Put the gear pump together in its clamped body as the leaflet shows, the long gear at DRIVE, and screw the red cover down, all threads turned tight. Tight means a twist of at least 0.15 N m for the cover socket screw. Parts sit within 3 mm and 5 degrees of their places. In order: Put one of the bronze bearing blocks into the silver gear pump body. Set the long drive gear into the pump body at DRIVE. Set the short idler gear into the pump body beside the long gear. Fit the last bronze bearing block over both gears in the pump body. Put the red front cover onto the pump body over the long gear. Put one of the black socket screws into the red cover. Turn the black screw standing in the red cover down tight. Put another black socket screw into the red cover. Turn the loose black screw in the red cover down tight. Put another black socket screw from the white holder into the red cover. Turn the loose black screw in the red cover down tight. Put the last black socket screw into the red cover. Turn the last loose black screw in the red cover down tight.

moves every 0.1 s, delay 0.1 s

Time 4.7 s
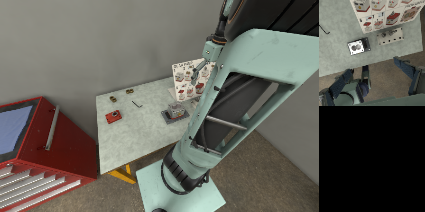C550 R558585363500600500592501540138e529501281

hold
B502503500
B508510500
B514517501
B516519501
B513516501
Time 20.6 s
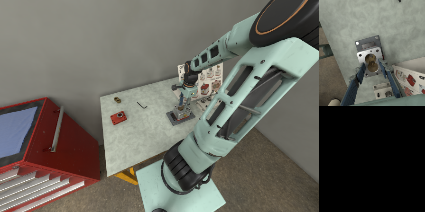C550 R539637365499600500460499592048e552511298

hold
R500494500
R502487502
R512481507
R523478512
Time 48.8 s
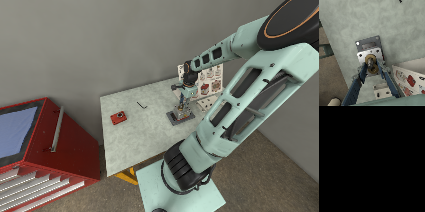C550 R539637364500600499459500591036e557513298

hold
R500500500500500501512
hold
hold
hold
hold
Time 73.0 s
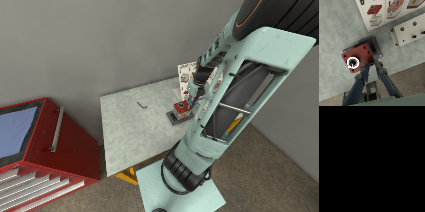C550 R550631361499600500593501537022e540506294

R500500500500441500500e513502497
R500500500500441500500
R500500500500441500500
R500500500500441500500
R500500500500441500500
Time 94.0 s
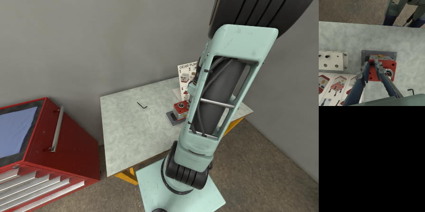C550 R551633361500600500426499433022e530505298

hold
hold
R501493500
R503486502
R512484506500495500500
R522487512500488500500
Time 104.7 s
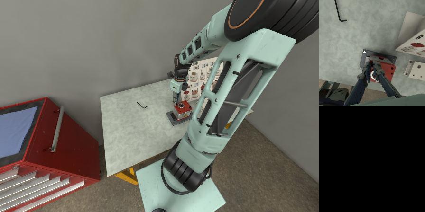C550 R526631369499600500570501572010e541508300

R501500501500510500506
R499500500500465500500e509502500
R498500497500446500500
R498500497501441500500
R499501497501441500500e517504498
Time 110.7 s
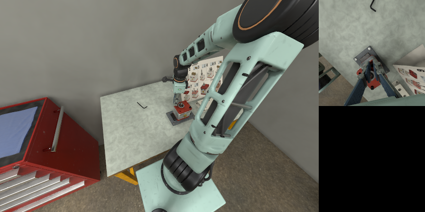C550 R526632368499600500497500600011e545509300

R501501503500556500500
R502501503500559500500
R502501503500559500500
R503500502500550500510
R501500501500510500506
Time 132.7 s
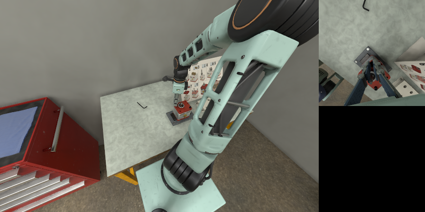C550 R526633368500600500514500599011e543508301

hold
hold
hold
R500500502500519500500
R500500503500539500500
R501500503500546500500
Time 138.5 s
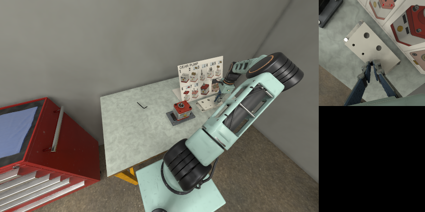C550 R611653390499600500511500599011e581545317

hold
hold
hold
R500494500
R499487500
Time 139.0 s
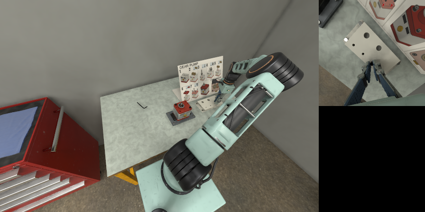C550 R611653390499600500511500599010e581545316

R496480499
R490475497500498500500
R479472495500493500500e491479488
R468472493499488500500e489476486
R462474492499485500500e486475486
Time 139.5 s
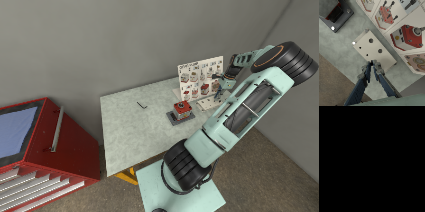C550 R604640389500600501504499600010e578537313

R460477491500482501500e485476486
R459479491500480501500e485478486
R460481491499479501500
R459482491499479501500
R459483491500479501500
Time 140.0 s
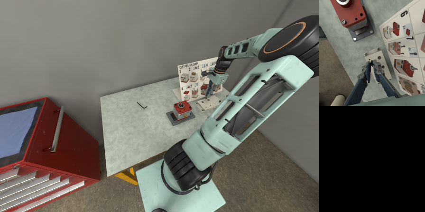C550 R582628384500600500468500595010e570524305

R458484491500479501500
R457486491499480501500
R455487490499482500500
R457489490500485500500
R461494491500489501500
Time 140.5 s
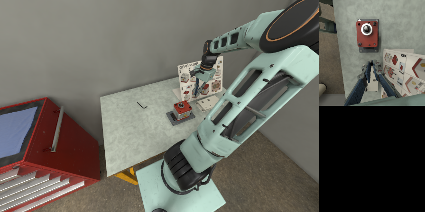C550 R559620378500600500436500577010e560515298

R466499493499493501500
R476507496
R486512497500499501500
R494512498e505504503
R498510500
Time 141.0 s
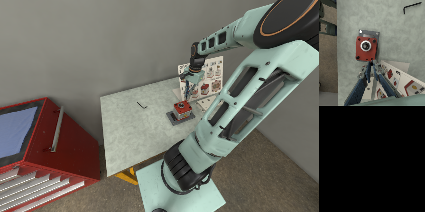C550 R545622375499600500429499570010e555512298

hold
R500502500
hold
hold
R501504500500500499500
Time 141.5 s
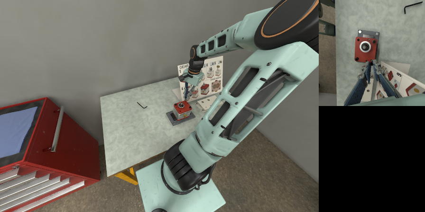C550 R545624375499600500429499570010e556513298

R501509500
R500512500
R500513500
R500511500
R500508500
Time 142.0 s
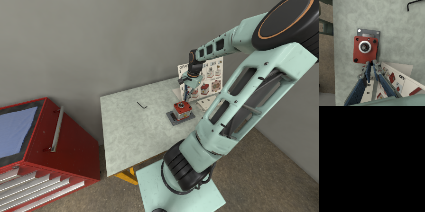C550 R545630375500600500429500570010e557514301

R500504500
hold
hold
R500501499500508500500
R500502499500520500500
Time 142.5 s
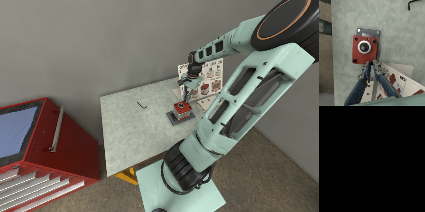C550 R545631375500600500430500571010e558515302

R500502499500536500500
R500502499500551500500
R500501499500558500500
R500501500500559500500
R500501500500560500500e486497504
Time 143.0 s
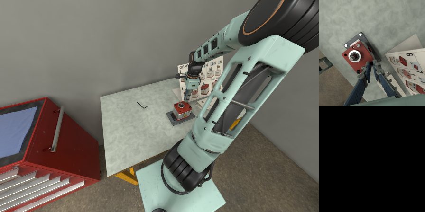C550 R545631375500600500505500600010e550512302

R500501500500560500500
R500501501500560500500
R500501501500559500500
R500501501501560500500
R501501501501559500500
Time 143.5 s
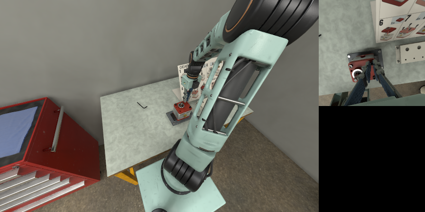C550 R545631375500600500592500538010e542510304

R501501501500558500500
R501501501500559500500e492499503
R501501501501559500500
R501501501501559500500
R502501501500560500500
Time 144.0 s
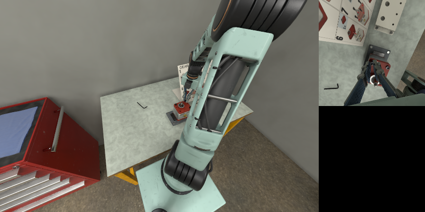C550 R544631375500600500576500435010e536509305

R502501501500559500500
R502501501500558499500
R502501501500560499500
R502501500500559499500e493500501
R502501500500559499500
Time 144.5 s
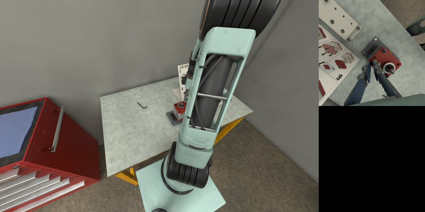C550 R544632375500600499475499403010e530509307

R502501500501560500500
R502501500500555500500
R502501500500543499500
R502501499500525499511
R502500499500504499500
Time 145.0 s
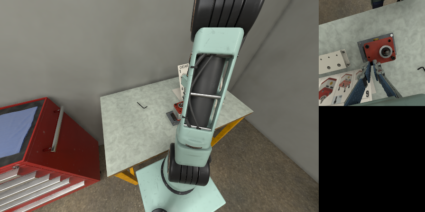C550 R545632375500600500407500463011e526509308

R501500500500484500500
R499500500500463500500
R499500500499448500500
R500500500499443500500
R501500500500441500500
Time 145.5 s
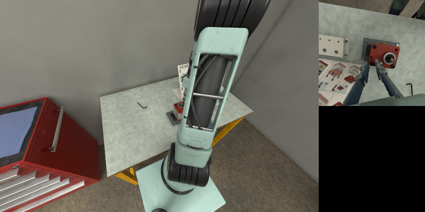C550 R545631375500600499441499420022e527509307

R500500500500440500500e513500496
R500500500500440500500
R500500500500441500500
R499500500500441500500
R500500500500441500500
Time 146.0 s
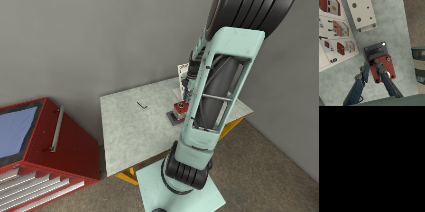C550 R545631375500600500546500411022e533509306

R500500500499441500500
R500500500499442500500e513502499
R500500500500441500500
R501500500500441500500
R500500500499441500500
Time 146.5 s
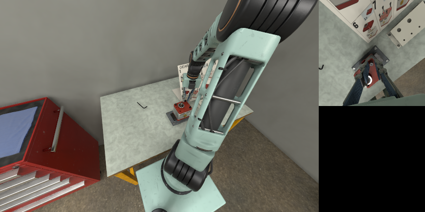C550 R545631375500600500600500503022e539509304

R500500500499441500500
R500500500500441500500e516503497
R500500500500442500500
R500500500500440500500
R499501500500440500500
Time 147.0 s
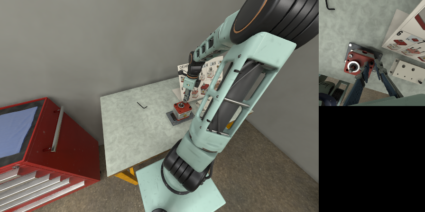C550 R545631375500600500542500591022e546511303

R500500500500441500500
R500500500499441500500e520507498
R500500500499443500500
R500500500500456500500
R500500500500473500478
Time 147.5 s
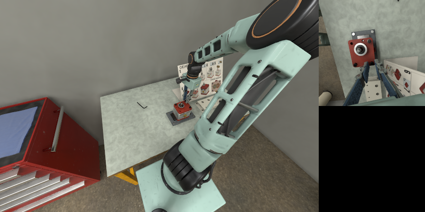C550 R545631375500600500441500580022e555514302

R500501500500495500500
R500501501500516501500
R499500500500537500500
R500500500500552500500
R500500500500558500500
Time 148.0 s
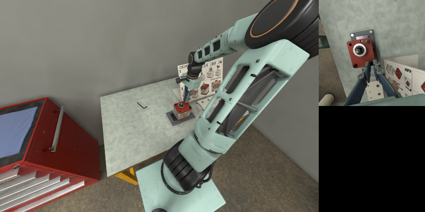C550 R545632375500600500461500592011e554514302

R500500500500558500500
R500500500500558499500e486496501
R500499500500559499500
R500499500500559500500
R500499501501559500500
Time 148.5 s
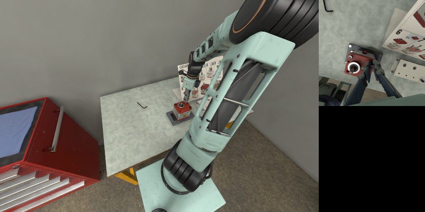C550 R545631375500600499565501576010e546511303

R500499501501558500500
R501499501500558500500
R501499501500560500500
R501499501501560499500
R501499501501559499500
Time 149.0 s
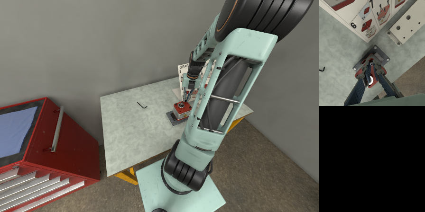C550 R545632375499600499597500476010e538509305

R501499501500560500500e492499502
R501499501500559500500
R502499501501559499500
R502499501501560499500
R502499500500559500500
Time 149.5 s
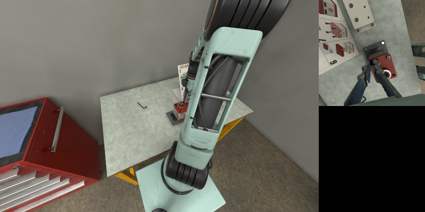C550 R545632375500600500520500402010e532509306

R502499500500558500500
R502499500500559499500
R502499500500560499500e492500501
R502499500500556499500
R502499500500544499500
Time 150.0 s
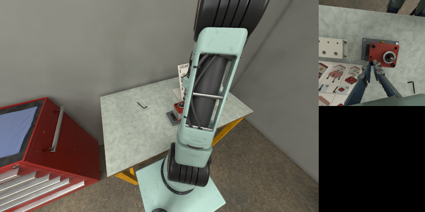C550 R545632375499600500422499438010e527509307

R502499500500529499500
R501499499500514499500
hold
hold
R502499499500490500511
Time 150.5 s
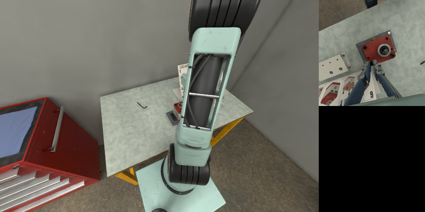C550 R545632375500600500404500471010e525509308

R502499499500478500500
R501500499500462499500
R499501500500448499500
R499500500499442500500
R500500500499440500500e514500498
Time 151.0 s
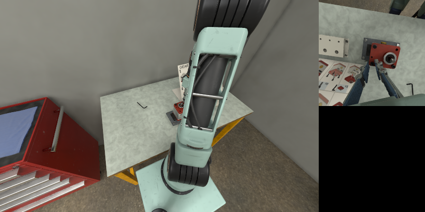C550 R545632375500600500441500419022e527508307

R500501500500441500500
R500500500500441500500
R500500500499440500500
R500500500499441500500
R500500500500441500500
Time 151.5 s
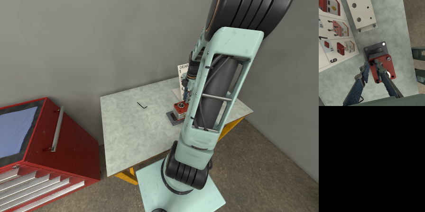C550 R545632375500600499547499412022e533509306

R500500500500441500500
R500500500500442500500e514502498
R500500500499442500500
R501500499499442500500
R500500500500441500500
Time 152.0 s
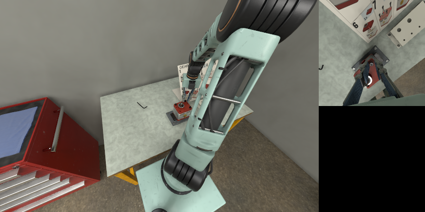C550 R545632375500600500600500502022e539509305

R500500500500440500500
R500500500499441500500
R500500500499441500500e517504498
R500500500500441500500
R500500500500441500500
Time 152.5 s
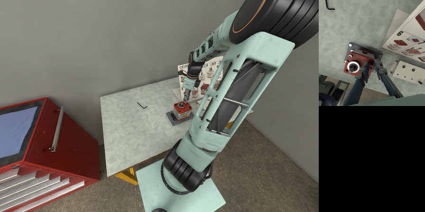C550 R545632375500600500542500591022e546511304

R499500500500441500500
R500501500500440500500
R501501500500443500500e521508497
R500500500499456500500
R500500500499472500478
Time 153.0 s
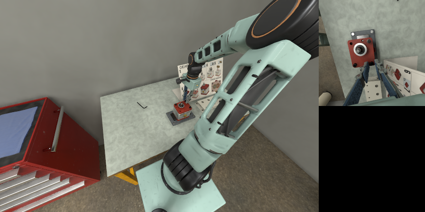C550 R545632375500600500441500581022e555514302

R499500500500495500500
R500500500501516500500
R500500500500537500500
R500500500500552500500
R500500500500558500500
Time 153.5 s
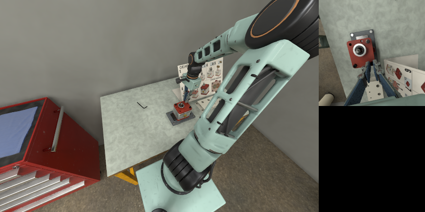C550 R545632375500600500461500592011e555514302

R500500500500559500500
R500500500500559500500
R500500500500559500500
R500500500500560500500e488497502
R500500501500560500500
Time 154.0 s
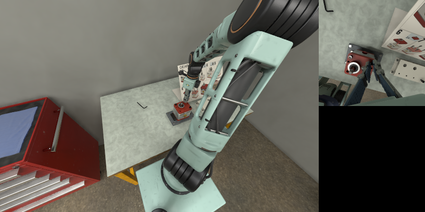C550 R545632375500600499565501576010e545511304

R500500501500559500500
R501500501501559499500
R501500501501559499500
R501500501500558500500
R501500501500560500500
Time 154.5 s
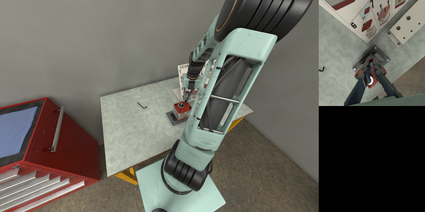C550 R545632375500600500597500476010e538509305

R501500501500560499500e492499501
R501500501501560499500
R502500501501560500500
R502500501501559500500
R502500500500559499500
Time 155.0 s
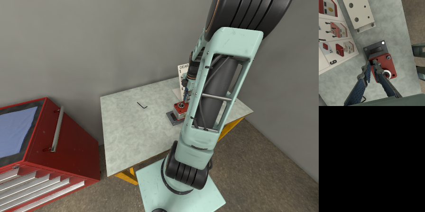C550 R545632375499600500520500402010e533509306

R502500500500558499500
R502500500500560499500
R502500500500560500500
R502500500500557499500
R502499500500545499500e495500500
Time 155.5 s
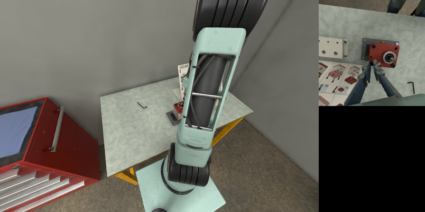C550 R545632375499600500422499438010e527509308

R502499500500527499511
R502499499500505500500
R500500499500484500500
R499501500500463500500
R499501500500448500500
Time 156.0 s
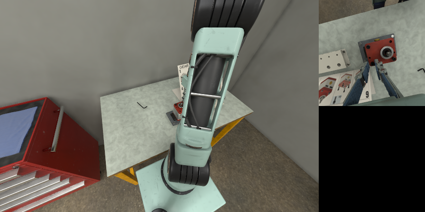C550 R545632375500600500413500450022e526509308

R500500500500443500500
R500500500500441500500
R500500500500441500500
R500500500500441500500
R500500500500440500500e513500497
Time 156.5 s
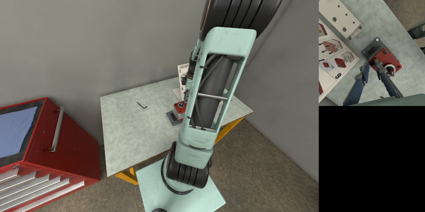C550 R545632375500600500504500400022e530509307

R500500500500441500500
R501500500499441500500
R500500500499441500500
R500500500500441500500
R500500499500440500500
